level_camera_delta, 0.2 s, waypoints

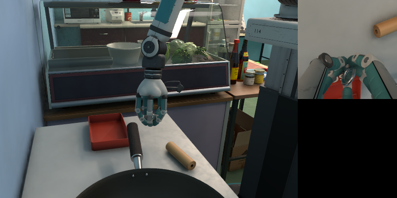R 15 412 791, -2 97 -24, -69 -19 -70, 14, tips 0 -13 146, 13 -4 146, 9 13 147, -9 13 147, -14 -4 147. Base. Camera 480, 1 38 92, 100 -2 0

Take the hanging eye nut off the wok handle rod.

R508514508516506497486t500506497i489506493m490489493r510489492l512505493 B500500500
